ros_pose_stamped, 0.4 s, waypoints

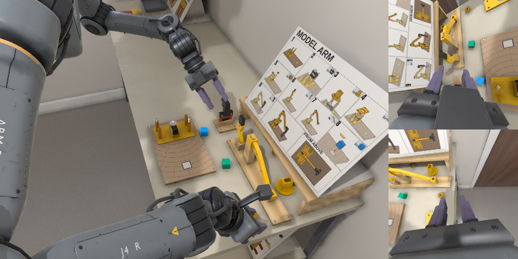R 376 -407 156, 63 12 -77, 19 -98 0, 32. L 438 7 168, 38 -59 -71, -79 18 -58, 46. Base. Camera 140 -680 793, 21 67 -71, 95 -30 1
right_pose: {position: {x: 0.3756, y: -0.4067, z: 0.1559}, orientation: {x: -0.936, y: -0.090, z: -0.339, w: 0.033}}
right_gripper: {position: 0.0320}
left_pose: {position: {x: 0.4384, y: 0.0065, z: 0.1680}, orientation: {x: 0.513, y: -0.770, z: 0.381, w: 0.004}}
left_gripper: {position: 0.0459}
base: {forward: 0.0000, left: 0.0000, turn_left: 0.000}

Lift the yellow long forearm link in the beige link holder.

right_pose: {position: {x: 0.3754, y: -0.4067, z: 0.1558}, orientation: {x: -0.936, y: -0.090, z: -0.338, w: 0.033}}
left_pose: {position: {x: 0.4901, y: -0.0793, z: 0.1624}, orientation: {x: 0.620, y: -0.705, z: 0.303, w: 0.165}}
left_gripper: {position: 0.0454}
base: {forward: 0.0000, left: 0.0001, turn_left: 0.000}
